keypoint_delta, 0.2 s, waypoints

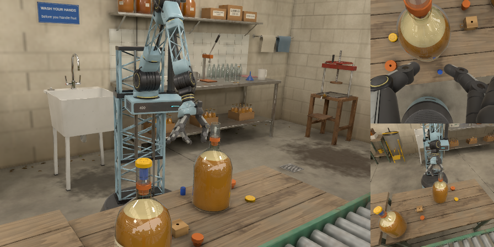R 65 452 1433, 22 88 -43, -89 0 -45, 48, tips 0 -37 176, 30 124 157, 0 34 178, -30 122 159. Camera 1428, 1 26 97, 100 -4 0

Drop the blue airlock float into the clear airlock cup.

R488527506495500499503500504t500500500i500500500m500499500r500503497
